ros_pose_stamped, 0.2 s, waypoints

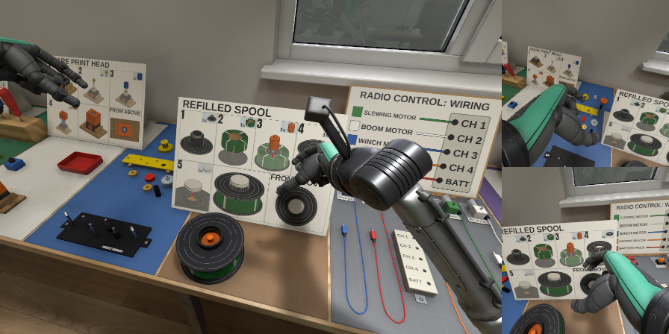R 502 -116 211, 35 54 -77, 83 -55 0, 72, tips 15 3 124, 24 90 125, 7 90 125, -10 40 66, -21 39 60. L 607 278 346, 17 -62 -77, -96 -27 0, 48, tips 15 -3 124, 15 -90 126, 6 -44 74, -10 -40 66, -22 -39 59. Base. Camera 155 -7 520, 77 -6 -63, -7 -100 1
right_pose: {position: {x: 0.5024, y: -0.1157, z: 0.2106}, orientation: {x: -0.829, y: -0.444, z: -0.300, w: 0.162}}
right_gripper: {position: 0.0720}
right_thumb: {thumb_x: 0.0153, thumb_y: 0.0031, thumb_z: 0.1243}
right_index: {index_x: 0.0235, index_y: 0.0902, index_z: 0.1253}
right_middle: {middle_x: 0.0066, middle_y: 0.0899, middle_z: 0.1252}
right_ring: {ring_x: -0.0100, ring_y: 0.0399, ring_z: 0.0659}
right_little: {little_x: -0.0215, little_y: 0.0392, little_z: 0.0597}
left_pose: {position: {x: 0.6069, y: 0.2785, z: 0.3461}, orientation: {x: 0.749, y: -0.568, z: 0.271, w: 0.207}}
left_gripper: {position: 0.0483}
left_thumb: {thumb_x: 0.0149, thumb_y: -0.0034, thumb_z: 0.1244}
left_index: {index_x: 0.0152, index_y: -0.0899, index_z: 0.1256}
left_middle: {middle_x: 0.0063, middle_y: -0.0436, middle_z: 0.0744}
left_ring: {ring_x: -0.0102, ring_y: -0.0404, ring_z: 0.0663}
left_little: {little_x: -0.0215, little_y: -0.0387, little_z: 0.0595}
base: {forward: 0.0000, left: 0.0000, turn_left: 0.000}

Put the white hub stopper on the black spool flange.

right_pose: {position: {x: 0.5037, y: -0.1150, z: 0.2099}, orientation: {x: -0.829, y: -0.444, z: -0.299, w: 0.162}}
right_gripper: {position: 0.0718}
right_thumb: {thumb_x: 0.0153, thumb_y: 0.0034, thumb_z: 0.1243}
right_index: {index_x: 0.0231, index_y: 0.0900, index_z: 0.1252}
right_ring: {ring_x: -0.0101, ring_y: 0.0399, ring_z: 0.0661}
right_little: {little_x: -0.0210, little_y: 0.0392, little_z: 0.0594}
left_pose: {position: {x: 0.6083, y: 0.2791, z: 0.3451}, orientation: {x: 0.749, y: -0.568, z: 0.271, w: 0.208}}
left_thumb: {thumb_x: 0.0151, thumb_y: -0.0035, thumb_z: 0.1248}
left_index: {index_x: 0.0148, index_y: -0.0897, index_z: 0.1256}
left_middle: {middle_x: 0.0063, middle_y: -0.0435, middle_z: 0.0745}
left_ring: {ring_x: -0.0103, ring_y: -0.0405, ring_z: 0.0665}
left_little: {little_x: -0.0213, little_y: -0.0387, little_z: 0.0594}
base: {forward: 0.0040, left: 0.0528, turn_left: -0.123}
